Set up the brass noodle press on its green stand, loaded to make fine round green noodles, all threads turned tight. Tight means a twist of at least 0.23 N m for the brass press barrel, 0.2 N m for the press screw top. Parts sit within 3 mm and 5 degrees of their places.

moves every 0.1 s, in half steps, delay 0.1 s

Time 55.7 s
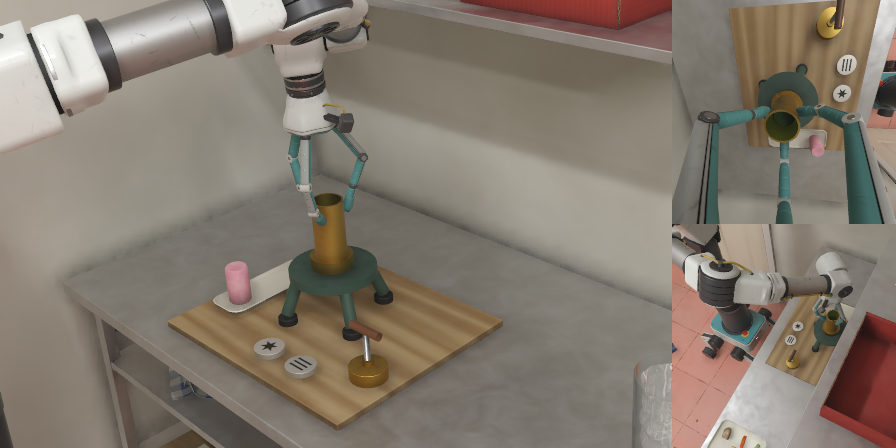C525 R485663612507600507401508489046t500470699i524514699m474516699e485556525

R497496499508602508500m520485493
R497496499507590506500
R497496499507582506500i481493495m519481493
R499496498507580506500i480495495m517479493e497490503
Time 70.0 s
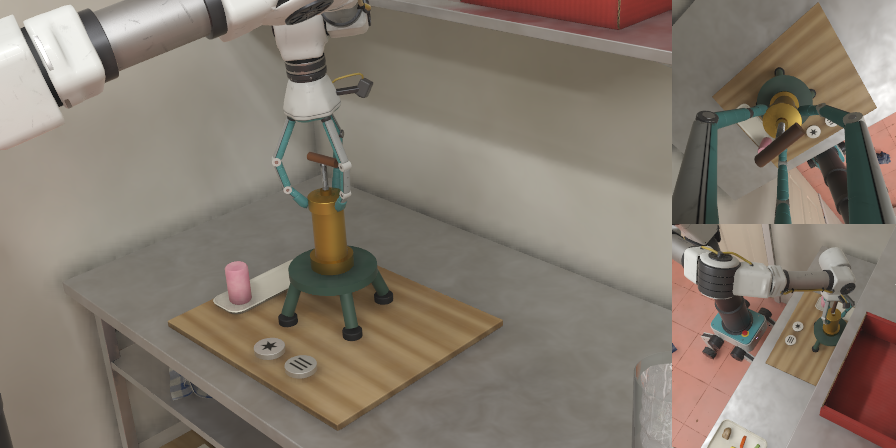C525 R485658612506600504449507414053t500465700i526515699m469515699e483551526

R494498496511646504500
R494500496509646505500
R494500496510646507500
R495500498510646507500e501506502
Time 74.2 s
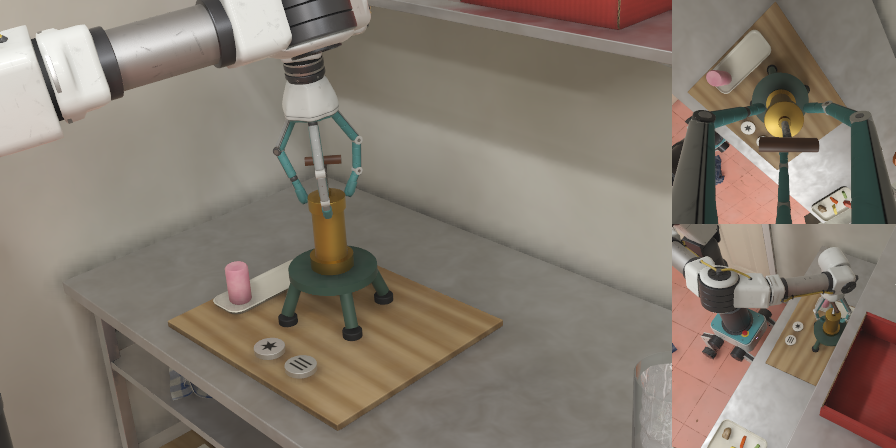C525 R485659612507600504593495463067t500461700i534520699m465520700e486560523

R496496500490354493500
R496498500490354493500
R497498499490354493500
R496498500490356493500e501508502
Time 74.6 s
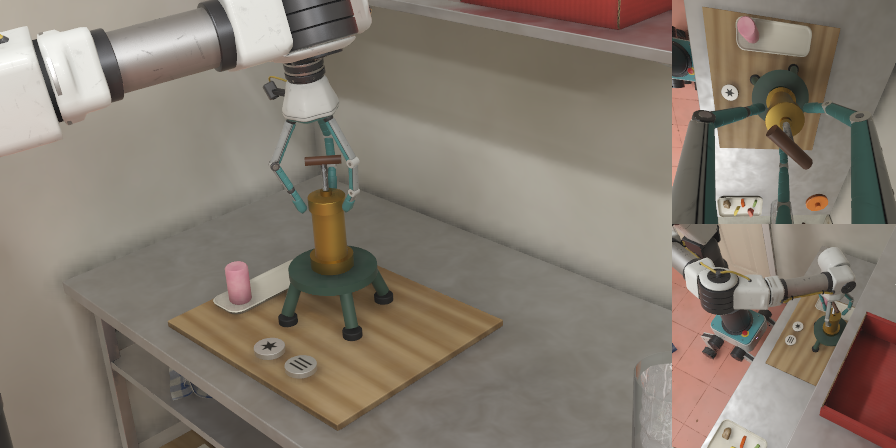C525 R485659612507600505591492540067t500461700i534520699m465520700e486562523

R496496502490356493500
R496498502491380495500
R496498502494420496500
hold
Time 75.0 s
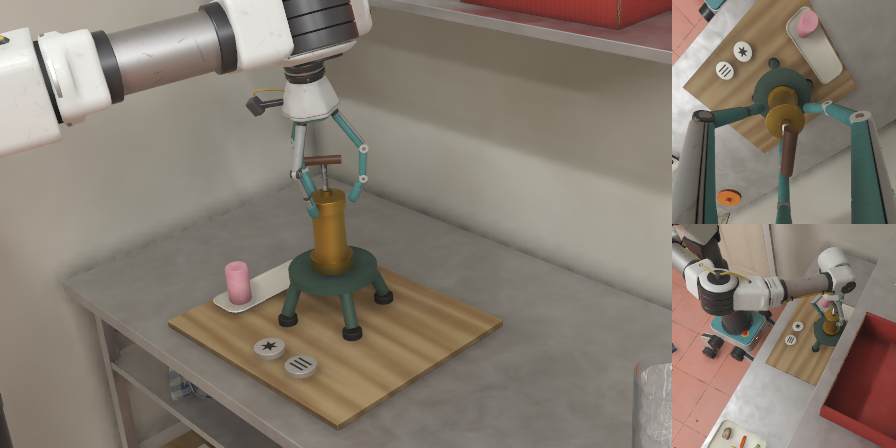C525 R485658612506600505540493591067t500461700i534520699m465520700e486562523

hold
hold
hold
Rt500503500i498499501m503499500
Rt500505500i496498501m505498500
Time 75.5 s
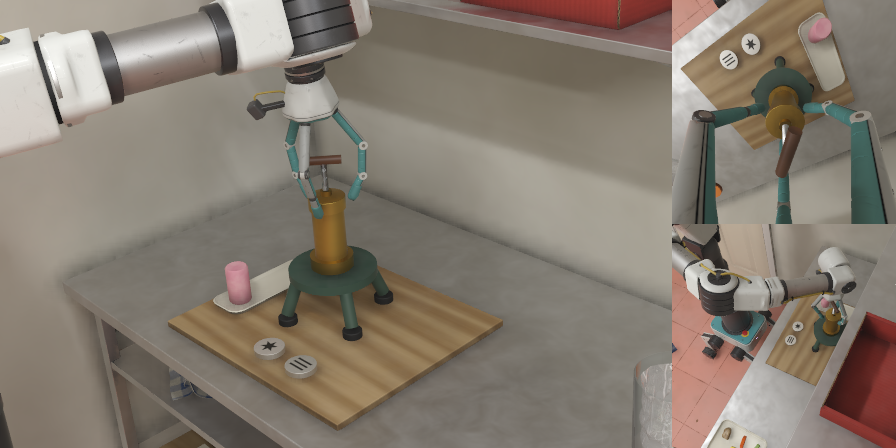C525 R485659612507600504530494595067t500461700i534520699m465520700e486563523

Rt500506500i496497500m505498500
Rt500505500i495497500m505497500
Rt500502499i497498499m503498499
Rt500507498i490494498m510494498
Rt500513496i483490495m517490495
Rt500515496i480488494m519489494
R497496499500508500500m519489495
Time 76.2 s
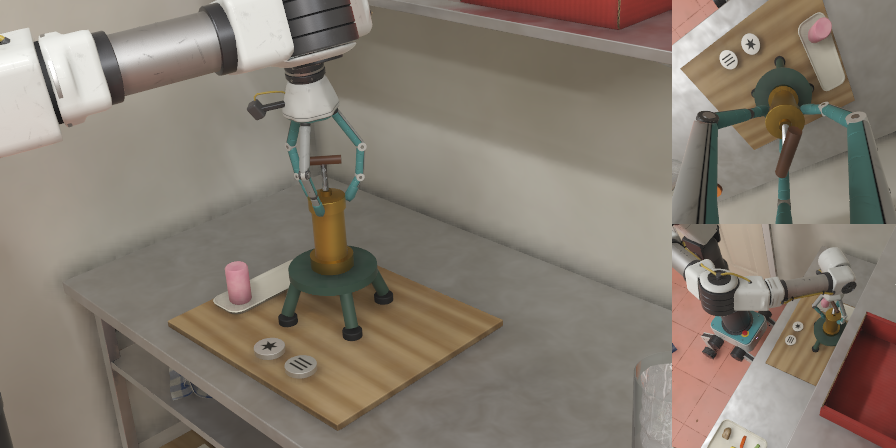C525 R485659612507600504530494595054t500468699i530517699m471517699e486563523

R497496499503546501500
R497496499506588504500i480489495
R497496499509624505500t500513497
R497496499510640507500e498492505
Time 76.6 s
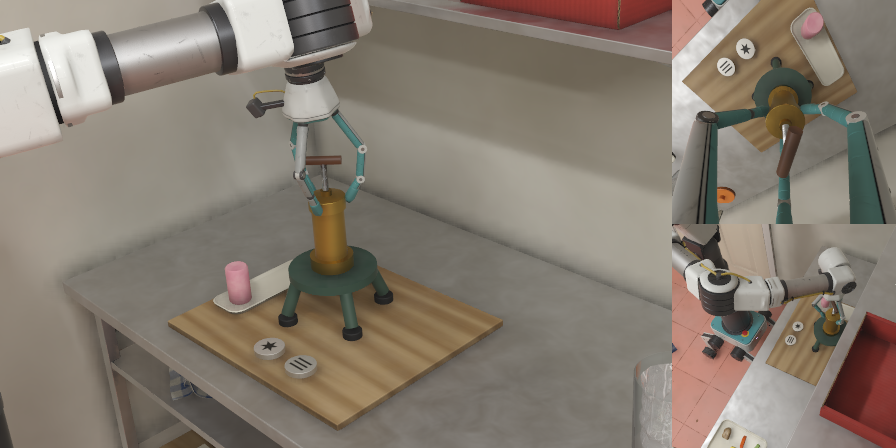C525 R485659612507600504548493588054t500468698i530517699m472517699e486563523

R497496499510646507500
R498496501510648507500
R498498501511648506500i478490494m516489495
R498498501511648506500
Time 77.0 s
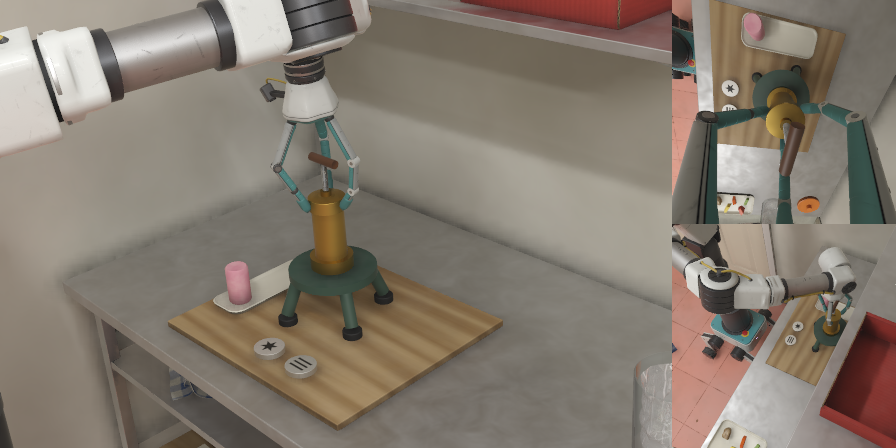C525 R485659612506600504595493529054t500468698i531516700m473517699e486561523

R497496499511648506500
R499496498511650506500e499492503
R499496498511650506500
R499496498511650506500t500515497i478492494m515491497
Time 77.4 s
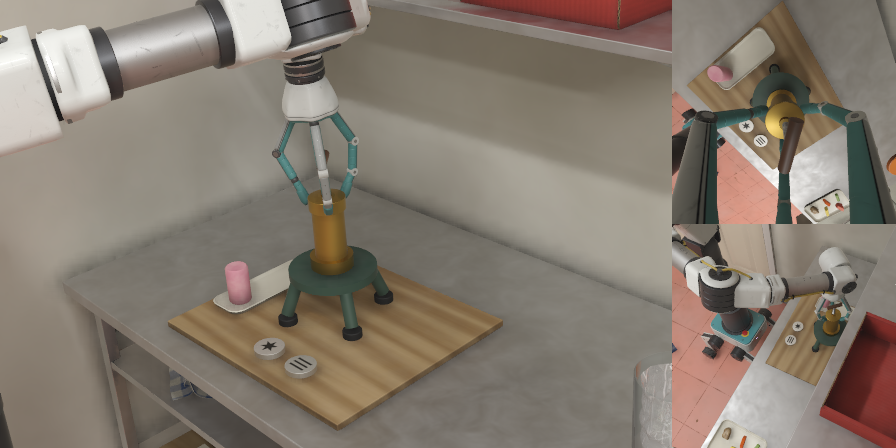C525 R485659612506600504587496450053t500467699i531516700m473516698e486560524

R499496498511648504500
R499496498511648504500
R499496498511648504500e498490501
R498498496511648506500
